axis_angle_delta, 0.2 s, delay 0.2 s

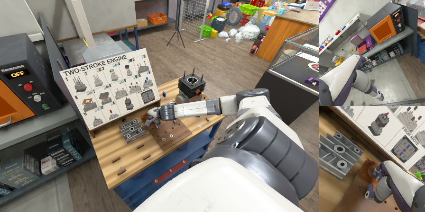R 492 -383 4, 4 -1 -100, 98 -18 4, 16, tips 17 26 106, 17 69 108, 7 44 74, -10 40 66, -21 39 60. L 394 467 515, 0 0 -100, -100 0 0, 96, tips 15 12 123, 21 -106 124, 4 -106 125, -13 -107 122, -28 -104 102. Base. Head -44 47. Camera 107 -55 686, 49 -48 -73, -70 -72 0

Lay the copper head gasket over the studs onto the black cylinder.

right position: 0.0 0.0 -0.2; gripper: 1.0; thumb: 0.1 0.5 0.0; index: 0.1 -0.5 0.0; middle: 0.0 0.0 0.0; ring: 0.0 0.0 0.0; little: 0.0 0.0 0.0
left position: 0.0 0.0 0.0
base: 0.0 0.0 0.0
